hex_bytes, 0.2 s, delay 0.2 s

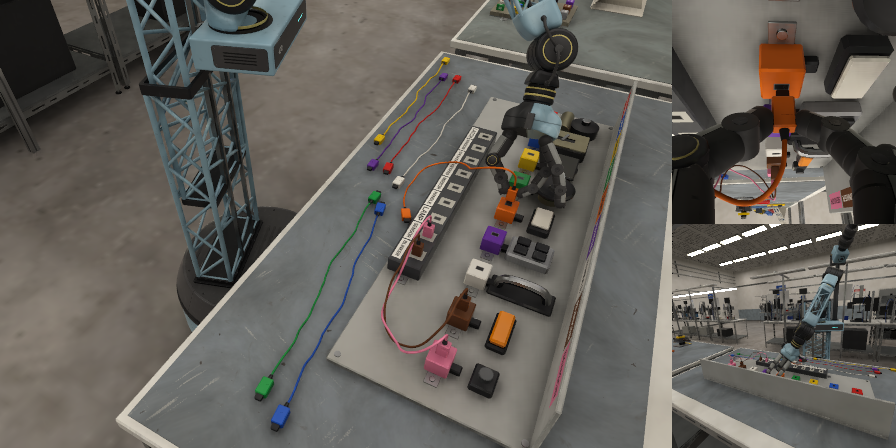R 376 682 826, -19 84 -51, 88 -7 -46, 12, tips 0 -19 175, 30 94 177, 0 17 177, -30 95 176. Base. Camera 773, 0 69 72, 100 0 0

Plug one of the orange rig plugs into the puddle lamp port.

81A7FD823800800800FFF800800800800800800800800800800800800800800800
